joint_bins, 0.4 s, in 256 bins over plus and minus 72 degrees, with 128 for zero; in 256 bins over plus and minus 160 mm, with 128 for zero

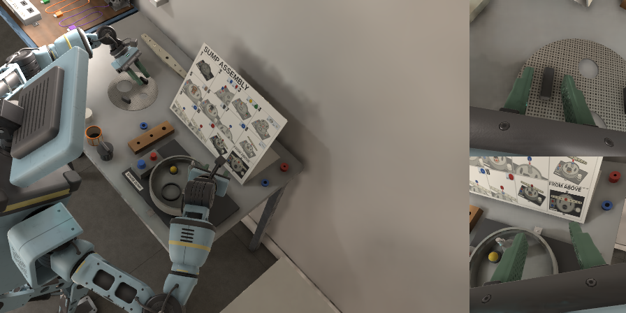R joints 109 76 -61 116 -95 58 12, 562 -325 1037, 67 37 -64, 49 -87 1, 52. L joints 95 36 -52 59 -77 71 -62, 688 233 864, 24 -71 -66, -95 -32 0, 35. Torso joints 356. Base. Camera 19 -796 2271, 43 32 -84, 74 -67 12

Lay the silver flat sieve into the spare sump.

128 128 128 128 128 128 128 120 128 128 128 128 128 128 128 0 128 128 128 128
